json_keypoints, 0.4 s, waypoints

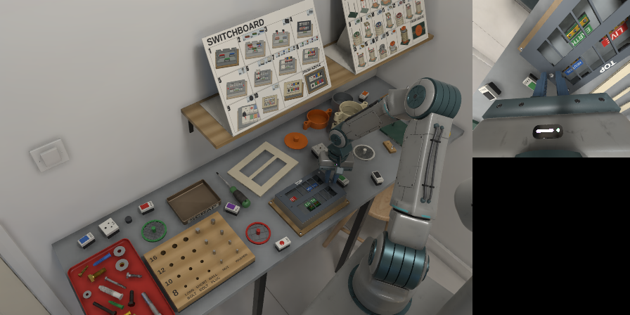R 404 -291 74, 0 0 -100, 75 66 0, 17. Base. Camera 13 599 1182, 47 -49 -74, -72 -70 0
{"arm": {"points": [404.3, -291.7, 194.1, 390.6, -303.6, 74.1, 418.4, -279.3, 74.2]}, "base": [0.0, 0.0, 0.000]}

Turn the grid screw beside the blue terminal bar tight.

{"arm": {"points": [403.1, -292.2, 194.0, 400.0, -300.9, 73.9, 408.5, -282.8, 74.1]}}
